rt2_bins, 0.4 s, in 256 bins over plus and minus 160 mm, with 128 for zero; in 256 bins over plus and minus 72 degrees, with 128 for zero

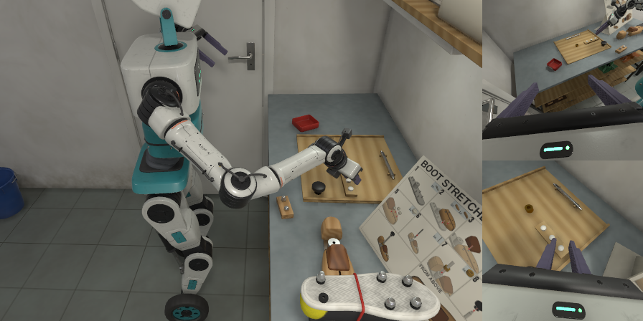R 649 -196 81, 52 37 -77, 58 -82 0, 33. L 204 377 321, 74 -32 -59, -40 -91 -2, 128. Base. Camera 248 -1067 843, 2 80 -60, 100 -5 -4

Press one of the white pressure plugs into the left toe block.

0 132 132 104 128 128 128 190 128 128 128 128 128 128 0 128 128 128
